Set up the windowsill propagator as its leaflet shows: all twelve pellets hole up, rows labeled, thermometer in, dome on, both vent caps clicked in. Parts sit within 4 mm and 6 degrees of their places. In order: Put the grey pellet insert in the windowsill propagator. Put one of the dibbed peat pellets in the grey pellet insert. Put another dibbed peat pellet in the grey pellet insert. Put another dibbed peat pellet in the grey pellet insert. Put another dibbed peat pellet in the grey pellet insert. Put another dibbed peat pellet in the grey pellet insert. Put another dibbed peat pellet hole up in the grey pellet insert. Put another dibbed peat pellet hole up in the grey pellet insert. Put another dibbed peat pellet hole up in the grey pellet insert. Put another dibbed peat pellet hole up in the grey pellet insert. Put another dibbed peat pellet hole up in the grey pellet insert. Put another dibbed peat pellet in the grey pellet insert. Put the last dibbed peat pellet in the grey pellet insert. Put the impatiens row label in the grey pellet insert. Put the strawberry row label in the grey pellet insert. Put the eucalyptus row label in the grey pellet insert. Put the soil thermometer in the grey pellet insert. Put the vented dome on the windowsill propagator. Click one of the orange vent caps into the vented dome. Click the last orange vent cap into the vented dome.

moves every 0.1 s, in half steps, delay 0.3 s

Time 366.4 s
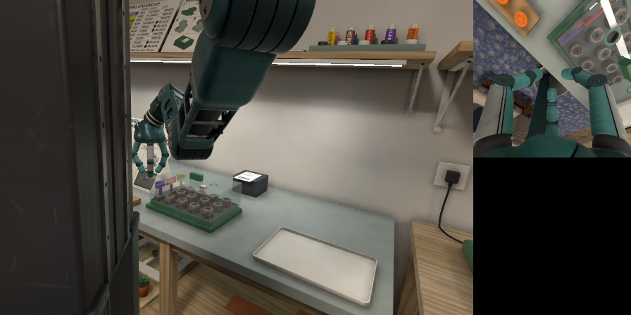C513 R436563458500600500598500479037t500473652i523513652m477513653e477524396

B499500482
R496500500 B494500494
B485500494
B473500488
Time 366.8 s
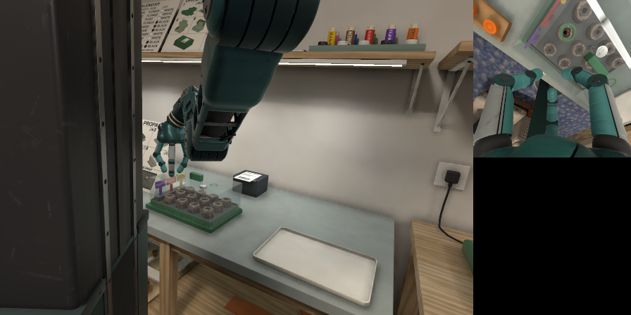C513 R452563463500600500595500468037t500473652i523513652m477513653e485524396

B462500486
B452500482
B444500476
B438500471
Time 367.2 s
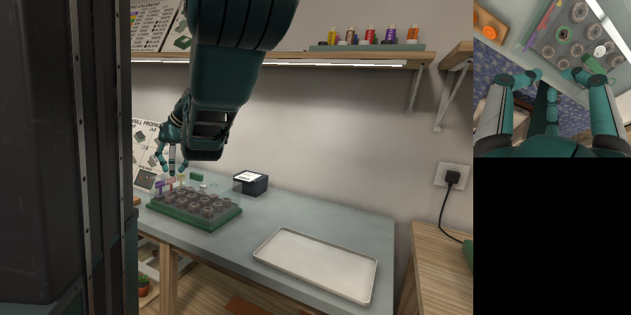C513 R451563464500600500593500464037t500473652i523513652m477513653e482524396

B433501466
B431501463
R501500502 B431501462
B432501462
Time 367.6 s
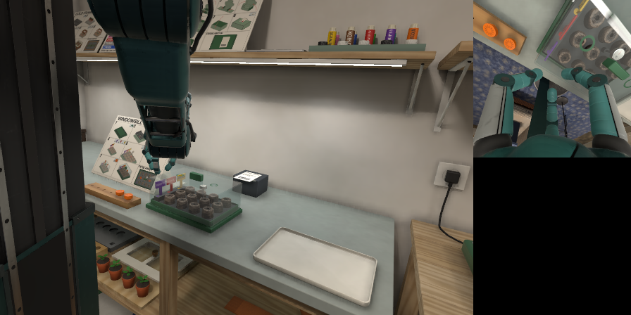C513 R438563467500600500590500456037t500473652i523513652m477513653e465524396

R503500501 B434501462
B440500464
B447500468
B455500471
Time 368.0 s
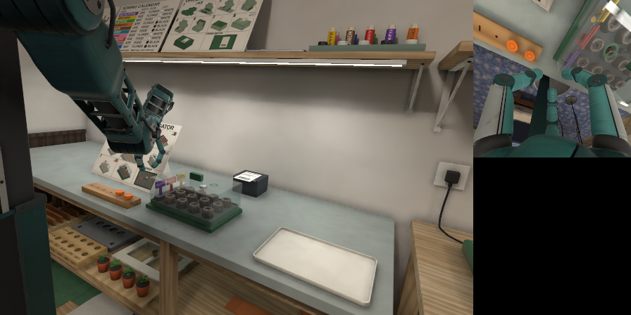C513 R425563473500600500584500446037t500473652i523513652m477513653e444524399

B464500476
B475499483
R502500499 B486499490
hold
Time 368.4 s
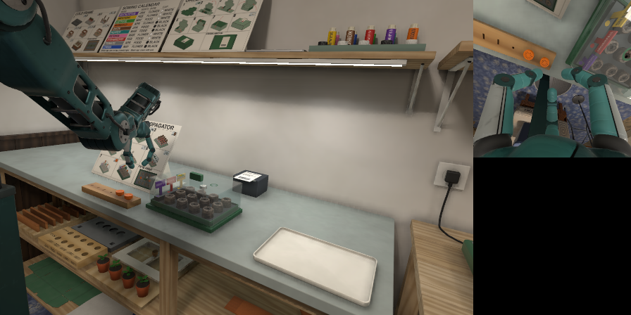C513 R416563477500600500579500439037t500473652i523513652m477513653e428524403

hold
hold
hold
hold
